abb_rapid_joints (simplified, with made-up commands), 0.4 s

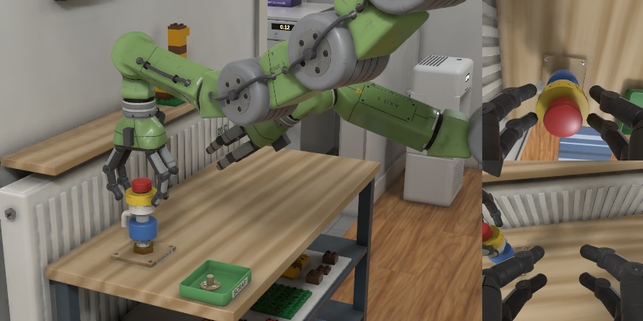R joints -17 -30 33 105 143 71 -88, 509 -131 176, 79 -4 -62, -5 -100 0, 39, tips 18 -28 147, 18 28 147, -18 27 147, -18 -27 147. L joints -19 44 4 48 140 119 166, 603 15 124, 1 0 -100, -99 -13 -1, 58, tips 19 37 146, 18 -37 147, -18 -37 146, -18 38 147. Torso joints 785. Base. Camera -230 1133 654, 46 -83 -32, -87 -49 0
T_ROB_R: MoveAbsJ [-16.7,-29.6,33.3,104.8,143.0,71.3,-88.4], v10, fine, tool0;
T_ROB_R: g_MoveTo 39.4;
T_ROB_R: Set_thumb [18.4,-27.7,147.0];
T_ROB_R: Set_index [18.4,27.7,146.7];
T_ROB_R: Set_middle [-18.4,27.4,146.7];
T_ROB_R: Set_ring [-18.4,-27.2,146.5];
T_ROB_L: MoveAbsJ [-18.6,44.2,4.0,47.6,139.7,119.0,165.7], v10, fine, tool0;
T_ROB_L: g_MoveTo 58.3;
T_ROB_L: Set_thumb [18.6,37.2,146.4];
T_ROB_L: Set_index [18.4,-37.1,147.0];
T_ROB_L: Set_middle [-18.4,-37.2,146.1];
T_ROB_L: Set_ring [-18.4,37.6,146.8];
Set_torso [785.0];
Set_base [0.0,0.0,0.0];

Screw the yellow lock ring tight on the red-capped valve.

T_ROB_R: g_MoveTo 39.1;
T_ROB_R: Set_thumb [18.4,-27.5,147.0];
T_ROB_R: Set_index [18.4,27.1,146.7];
T_ROB_R: Set_middle [-18.4,27.1,146.8];
T_ROB_R: Set_ring [-18.4,-27.6,146.5];
T_ROB_L: MoveAbsJ [-18.5,43.7,4.3,48.1,139.8,119.0,164.2], v10, fine, tool0;
T_ROB_L: g_MoveTo 35.1;
T_ROB_L: Set_thumb [18.6,26.5,146.4];
T_ROB_L: Set_index [18.4,-25.3,145.6];
T_ROB_L: Set_middle [-18.4,-25.8,145.5];
T_ROB_L: Set_ring [-18.4,25.8,145.4];
